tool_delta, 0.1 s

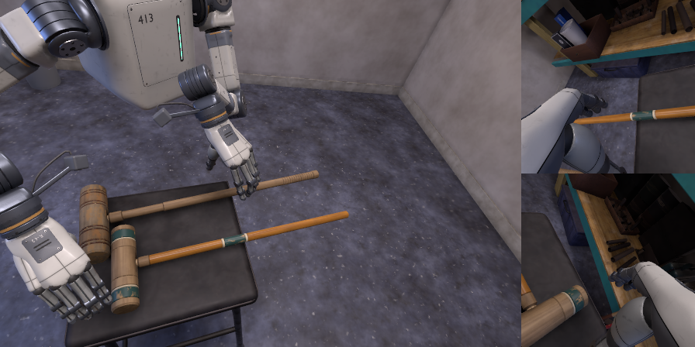R -250 512 188, 0 100 0, 75 0 -66, 96, tips 15 -12 123, 21 106 124, 4 106 125, -13 107 122, -28 104 102. L -22 482 416, 0 100 0, -75 0 66, 96, tips 15 12 123, 21 -106 124, 4 -106 125, -13 -107 122, -28 -104 102. Camera 1245, 9 73 68, 99 -12 0

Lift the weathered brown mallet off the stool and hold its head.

R500500509 L500500509
